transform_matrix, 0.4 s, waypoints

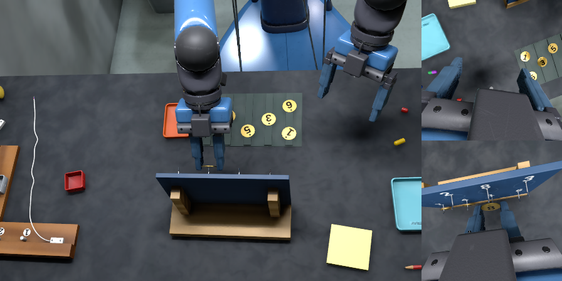R 737 -157 974, 57 -3 -82, -7 -100 -1, 29. L 643 106 999, 42 -23 -87, -56 -83 -5, 94. Camera 1127 -4 1883, -43 -15 -89, -1 99 -16
right matrix: 0.821 -0.066 0.567 0.737 -0.059 -0.998 -0.032 -0.157 0.568 -0.007 -0.823 0.974; gripper: 0.029
left matrix: 0.714 -0.558 0.424 0.643 -0.508 -0.829 -0.234 0.106 0.482 -0.048 -0.875 0.999; gripper: 0.094

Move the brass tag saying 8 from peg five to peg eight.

right matrix: 0.816 -0.066 0.574 0.739 -0.057 -0.998 -0.033 -0.157 0.575 -0.006 -0.818 0.975; gripper: 0.021
left matrix: 0.713 -0.558 0.424 0.643 -0.509 -0.829 -0.234 0.105 0.482 -0.049 -0.875 0.999
